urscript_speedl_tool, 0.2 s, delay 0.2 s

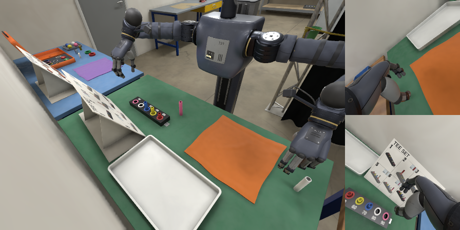R -229 338 660, 0 100 0, -66 0 -75, 46, tips 15 17 124, 23 77 125, 6 77 125, -10 40 66, -21 39 60. L 330 459 259, -1 100 0, 67 1 74, 46, tips 15 -16 124, 24 -77 126, 6 -78 125, -10 -40 66, -22 -39 60. Base. Camera 1401, -4 68 73, 100 6 0

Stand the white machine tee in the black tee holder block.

speedl(in_tool([0.000, 0.000, 0.000, 0.00, 0.00, 0.00]), a=5) # right
rq_move(134) # right
set_thumb([0.000, 0.000, 0.000]) # right
set_index([0.000, 0.000, 0.000]) # right
set_middle([0.000, 0.000, 0.000]) # right
set_ring([0.000, 0.000, 0.000]) # right
set_little([0.000, 0.000, 0.000]) # right
speedl(in_tool([-0.111, 0.009, 0.036, -0.01, 0.02, -0.06]), a=5) # left
rq_move(134) # left
set_thumb([0.000, 0.000, 0.000]) # left
set_index([0.000, 0.000, 0.000]) # left
set_middle([0.000, 0.000, 0.000]) # left
set_ring([0.000, 0.000, 0.000]) # left
set_little([0.000, 0.000, 0.000]) # left
set_base([0.000, 0.000, 0.00])
